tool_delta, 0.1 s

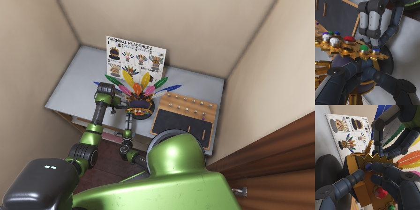R -179 1120 440, 5 -22 97, 16 -96 -23, 10, tips 0 -14 144, 12 15 146, -12 12 145. L -194 1079 484, 58 82 3, -81 58 -8, 0, tips 0 2 139, 12 0 145, -12 1 145. Base. Camera 2022, 0 91 42, 100 0 0

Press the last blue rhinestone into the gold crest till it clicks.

R500503493502500500515t500492502i500506500m500508501 L500500500t500508504i500496502m500495503 B500500500
